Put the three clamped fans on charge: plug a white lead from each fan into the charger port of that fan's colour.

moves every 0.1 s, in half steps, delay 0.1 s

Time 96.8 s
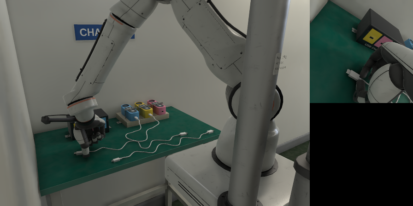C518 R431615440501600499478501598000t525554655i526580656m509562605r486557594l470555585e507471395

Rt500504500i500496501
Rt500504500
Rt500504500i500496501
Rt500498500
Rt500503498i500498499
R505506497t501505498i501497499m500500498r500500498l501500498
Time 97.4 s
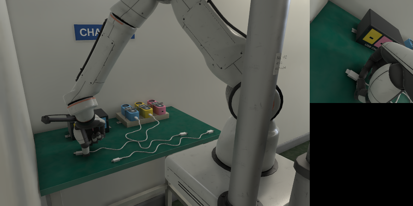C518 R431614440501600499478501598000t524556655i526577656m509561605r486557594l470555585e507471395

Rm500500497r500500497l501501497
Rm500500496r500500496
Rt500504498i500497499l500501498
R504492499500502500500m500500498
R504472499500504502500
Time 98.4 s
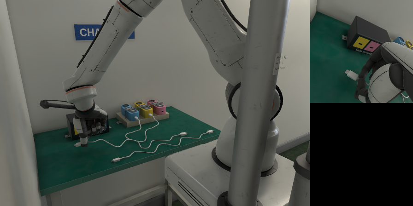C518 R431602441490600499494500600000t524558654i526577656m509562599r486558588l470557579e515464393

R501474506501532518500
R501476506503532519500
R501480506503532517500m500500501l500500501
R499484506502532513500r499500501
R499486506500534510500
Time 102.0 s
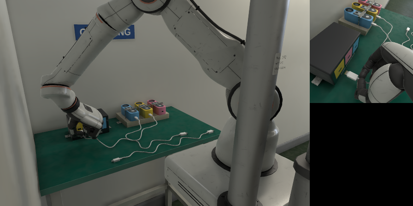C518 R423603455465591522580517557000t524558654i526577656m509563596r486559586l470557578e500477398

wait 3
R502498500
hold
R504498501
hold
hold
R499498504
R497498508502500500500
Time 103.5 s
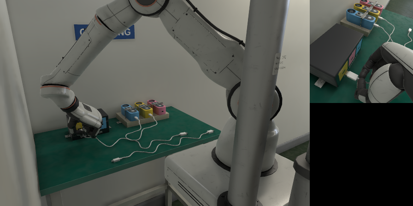C518 R421603459465591523580517557000t524558654i526577656m509563596r486559586l470557578e499479400

R497498508
R497496508
R496496509
R494496511
R494498513i501496498
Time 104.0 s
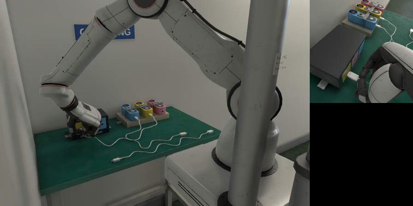C518 R420603460465591523580517557000t524558654i526578656m509563596r486559586l470557578e498480401

R494496511502498502500t502504498i501495498
Rt501505498
Ri501494497
R497496504t501506497i501493497
Ri501493496m500500499
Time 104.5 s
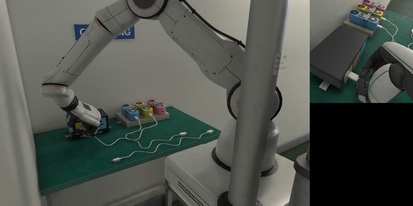C518 R420603461464591523580517558000t524558654i526578657m509563596r486559586l470557578e498480401

Rt502507496i502492496r500500499l500501499
hold
R497496506t502509496i502491496m500500499r500501498l500501499
R495496507
Rt501510495i501490494m500500498r500501498l501500499
R497496504t502510495i502489494l500500499
R500496500t502507496i502492495m499500500r499500500l501500500
Rt501498498i500500498m499500503r500499503l500499502
Rt500489501i499508499m500501506r500496506l501498507
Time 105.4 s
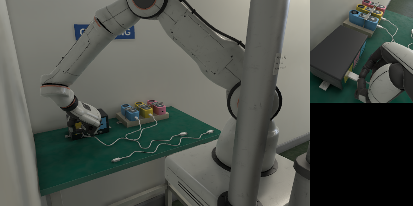C518 R420603461464591523580517558000t524558654i526578657m509563594r486559584l469558576e498480401

Rt500487502i498510500m500501507r500498509
Rt500489502i499510502l501499506
R502496500t500496500i499507502m500500503r500500503
Ri500501500m500500502r500500502
Rm500499502
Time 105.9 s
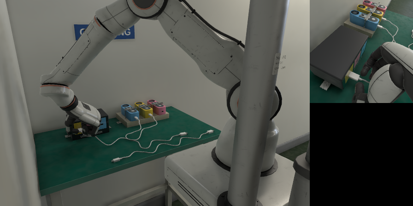C518 R419603462464590523580517558010t524545655i525590657m509563602r486557593l470556584e498480401

Rm500499502
Ri500499500m500499502
R509492497498502500500m500499502
R526470492498506502500
R548454491496512501500
R576458496493520503500
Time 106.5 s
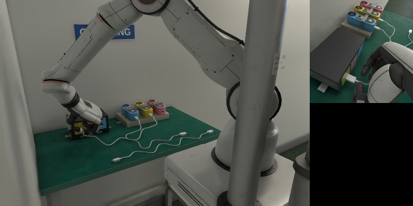C518 R424598460464591523582518554008t524545655i525588657m509561605r486557594l470556585e503475400

R595472505491526503500
R604484511491530504500t500503499i500497499m500500499r500501499l500500499
R607490513491532504500t500500499i500499500m500501500r500501500l501500500
R607496513491532504500t500502499i500497499m500500499r500500499l500500499
R605496513491532504500t500499500i500500501m500500501r500500501l501500500
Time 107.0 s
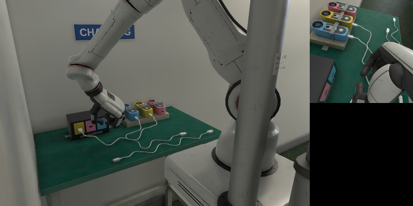C518 R451593463466591525592527529006t524546654i525587656m509562605r486557593l470556584e518464401

R605496515493534503500t500502500i500498499m500500499r500500499l500500499
R603498515494534501500t500500501i500501500m499500500r499500500l501500500
R605500515495534503500i500499500m500500501r500500501l500500501
R605498515495534503500i500500501r500500501l500500501
R605496515496534501500
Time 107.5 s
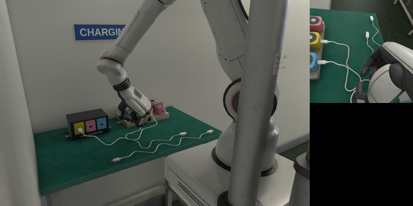C518 R479593468470591530595532498005t524547655i525586657m509561605r486557594l470556585e532458402

R603498515496534501500
R603500515496534499500
R603502515494534499500
R601502516492536499500
R601502516491536496500
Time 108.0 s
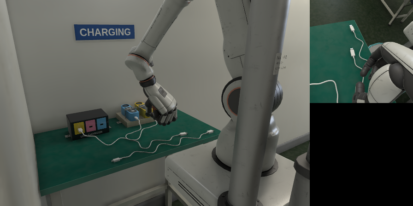C518 R507593473479592533588533467006t524547655i525586657m509561606r486557594l470556585e542455403

R597504516489536494500
R592506517485534493500
R586508518483532495500
R582510517481532494500
R580510517479530494500
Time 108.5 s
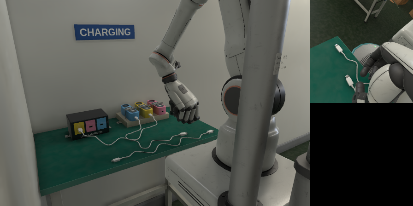C518 R532596476491597524574522437006t524547655i525586657m509561606r486557594l470556585e546457412

R580514517477528494500
R578520516476528496500
R574528518478526496500
R564536516482522497500
R551540509486516497500
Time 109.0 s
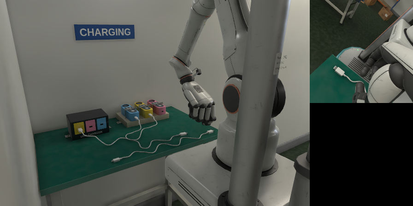C518 R553602480497600504556505418006t524547655i525586657m509561606r486557594l470556585e550465430

R532538504492510499500
R514530501
R504516501500500498500
R500504500
R500498498500500500500
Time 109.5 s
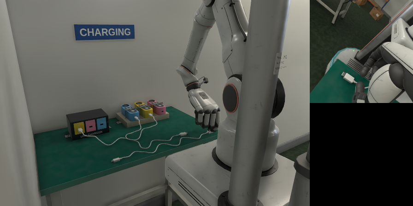C518 R557609481498600500553501415006t524547655i525586657m509561606r486557594l470556585e551470437

R500498498
hold
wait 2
R498500498
hold
hold
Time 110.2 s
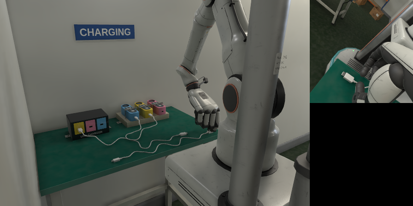C518 R557609481498600500553501415006t524547655i525586657m509561606r486557594l470556585e551470437

R500498498
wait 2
R502504502500504500500
R501512506502512500500
R503516507502512500500
R501510504500508500500
R500510502500506500500
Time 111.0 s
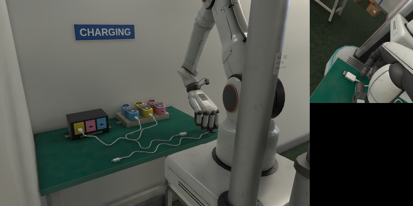C518 R557612482498600500547501412006t524547655i525586657m509561606r486557594l470556585e551472440

R500514500
R502514498
R500510498t500501500i500498500
R500504498t500505500i501494500
R500502500
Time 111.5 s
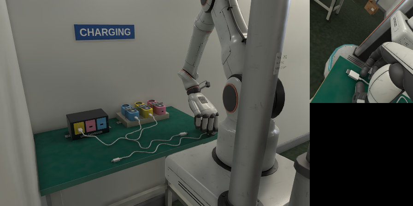C518 R557615482498600500545501411004t524547655i525585657m509561606r486557594l470556585e551474441

R500504500t500504500i500495500
Rt500503500i500495500
Rt500503500
Rt500504500i500496501
Rt500504500i500496501
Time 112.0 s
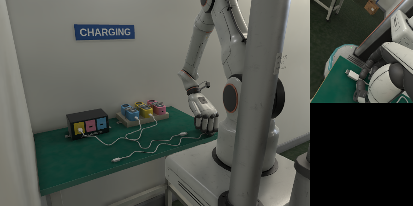C518 R557615482498600500545501411000t524554655i526577656m509561606r486557594l470556585e551474442

Rt500504500i500496501
Rt500499499i501496500
Rt501504498i501497499m499501499r500500499l501500499
Rt501505497i501496498m500501497r500500497l501500498
R500502500m500500496r500501496l500500497
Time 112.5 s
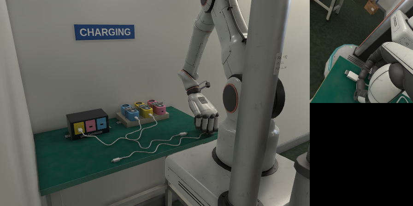C518 R557615482498600501545501411000t525555655i527575656m509562604r486557593l470556584e551474441

Rl500501497
Rm500500497r500501498
hold
R496486499502498500500
R492466497502496500500
R475446491508490499500r500500499l501500499
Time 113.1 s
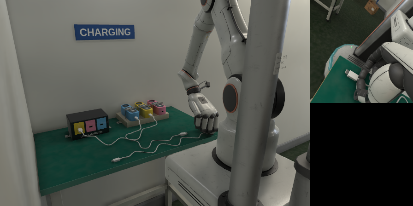C518 R557613482498600501546502411000t525556655i527575656m509562600r486558590l470557581e551472439

R452438485516480499500m500500499r500500498
R436444480523474498500l500500498
R433456478524472500500m500500499
R431466479522472502500
R431472479522470504500l501500500
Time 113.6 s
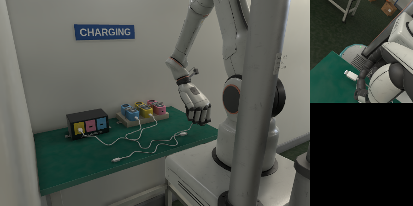C518 R542599479496598519563517424000t525556655i527575656m509562599r486558588l469557579e547459418

R429478479520468504500l501500501
R427480479518468503500r500500501
R424484480515466505500m500500501
R420486479513464504500
R416488479512464502500
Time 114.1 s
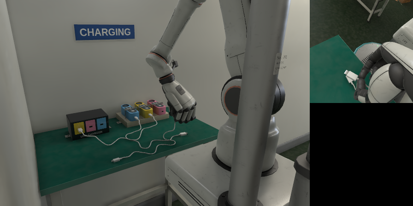C518 R521594474486593533582530451000t525556655i527575656m509562599r486558589l470557580e545455404

R412490480508464501500
R410494480506462501500
R408496481504462501500
R406498481502462498500
R404500480500462498500
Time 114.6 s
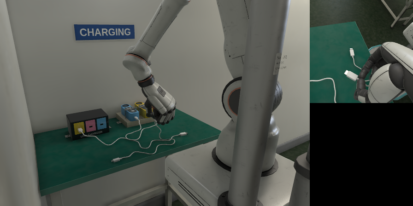C518 R495592468475591533594531484000t525556655i527575656m509562600r486558589l470557580e538456400

R402502480499462496500
R402504480499462496500
R404504482497462495500
R404504482495462495500
R404506482493464493500
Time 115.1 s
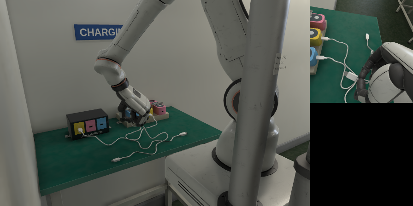C518 R468593462471593522595525518000t525556655i527575656m509562600r486558589l470557580e525461401

R406508483492466488500t500505498
R406514489492466488500i500496498m500500499r499500499l500500499
R408522493492466488500t501506497m500500498
R422528502494474491500i501495497r500501498
R443530512497482495500t501507497i501494497m500500498r500501498l501500499
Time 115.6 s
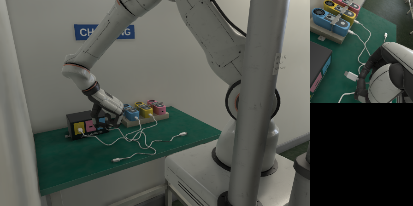C518 R442597458479598506588516546000t524556655i526575657m509562598r486558588l469557579e507473404

R465528516500490498500l501500498
R481522517500494500500t501508496i501493496m500500498r500501498
R492512511t501509496l500501498
Ri502492495m500500498r500501498
R502498500t502510495i502491495
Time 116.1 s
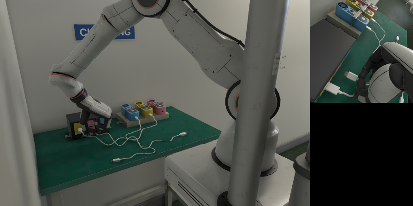C518 R434604461482598504584514552000t524557655i526575657m510562596r486559585l470557577e501479406

R504498501502500502500i502490495m500500498
Rt501511494r499500499l501500499
Rt502512494i502489494m500501498r499501498
Rl500501498
Rt502513493i502488493m500501498r500501498
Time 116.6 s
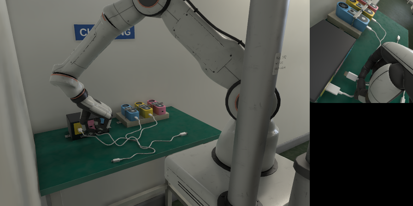C518 R435603461481598504584514552000t525557655i527575657m510563593r486560583l469558575e501478406

Rt502514492i502487492
R504498501m500500498r500501498l501500499
Rt502515492i502486492
Ri500486491l500500499
Rt501515492m500500499
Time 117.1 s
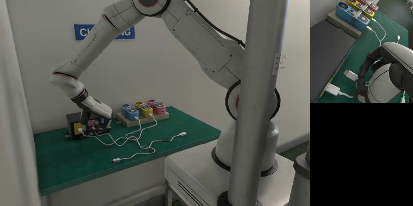C518 R435604461481598504584514552000t525557655i528575657m510563591r486561581l469559574e502478406

Rr500501499l500501499
Ri496488493
Rt500512494i495491495l501500500
Rt501509496i497493496m500500501r500499501l501499501
Rt504507497i501493497m499500503r500498503l501499503
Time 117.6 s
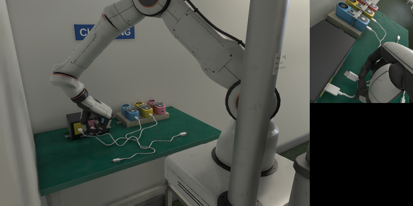C518 R435604461481598504584514552000t521557655i527574657m510563590r486561580l469559573e502478406

Rt504508496i501493496m499499504r500498503l501499503
R511498504499498496500t504509496i502492496
R524500513496492489500t504510495i502492495m500500501l501500500
R537508521495486485500t504508496i501493496m500501498r500501498l500501498
R548516527494482479500t503507497i500494497m500501497r500501497
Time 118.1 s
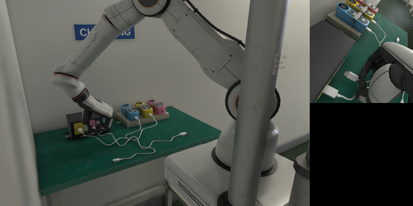C518 R438604463486599502583511555000t522557655i527574657m509563593r486559583l469558575e502479408

R547524523496484479500m500501497l500501498
R534530516499488486500t504508496i501493496r499501498
R519528509499494492500m500500499
R511524504501496496500m500500499l501500499
R506516501500498498500t504506497i501495497r500501499
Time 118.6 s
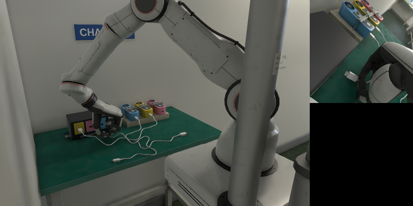C518 R447611468500600498577502564000t521557655i526574657m509564590r485561580l469559573e499483411

R504510499t504504498i501496498m500500501r500501500l501500500
R500506500t504505498m500500502r500500502l501499502
R500508500r500499502
Rm500499502
R502504498r500499501
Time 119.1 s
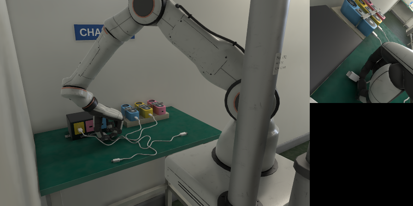C518 R448614468500600498577501564000t522557655i527574657m509564591r486560582l469558574e498484412

R502502498t503503498i500498498m500500503r500499502l501499502
R502500498t503497499i499504499m500500503r500498506l501498505
R502498498t503491500i499510499m500499510
R502496498t502490501i498511500m500499506l500499503
R502490498r500500503l500500502
